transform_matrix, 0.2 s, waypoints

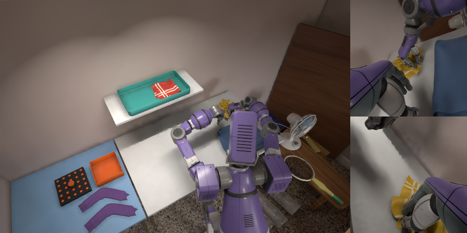R 726 -173 16, 3 5 -100, 51 86 6, 4, tips 15 35 125, 21 53 126, 4 55 125, -12 55 122. L 595 -35 113, 1 0 -100, -83 56 -1, 36, tips 15 -21 125, 21 -72 125, 4 -72 125, -12 -72 121. Base. Camera -418 371 1329, 67 -5 -74, -11 -99 -3
right matrix: -0.859 0.511 0.030 0.726 0.511 0.858 0.050 -0.173 0.000 0.058 -0.998 0.016; gripper: 0.004; thumb: 0.015 0.035 0.125; index: 0.021 0.053 0.126; middle: 0.004 0.055 0.125; ring: -0.012 0.055 0.122
left matrix: -0.564 -0.825 0.007 0.595 -0.825 0.564 0.000 -0.035 -0.004 -0.006 -1.000 0.113; gripper: 0.036; thumb: 0.015 -0.021 0.125; index: 0.021 -0.072 0.125; middle: 0.004 -0.072 0.125; ring: -0.012 -0.072 0.121
base: 0.000 0.000 0.000

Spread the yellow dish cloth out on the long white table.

right matrix: -0.859 0.512 0.024 0.725 0.512 0.858 0.047 -0.176 0.004 0.053 -0.999 0.012; gripper: 0.000; thumb: 0.015 0.041 0.124; index: 0.021 0.046 0.124; middle: 0.004 0.050 0.125; ring: -0.012 0.049 0.121
left matrix: -0.564 -0.825 0.007 0.596 -0.825 0.564 0.000 -0.035 -0.004 -0.005 -1.000 0.113
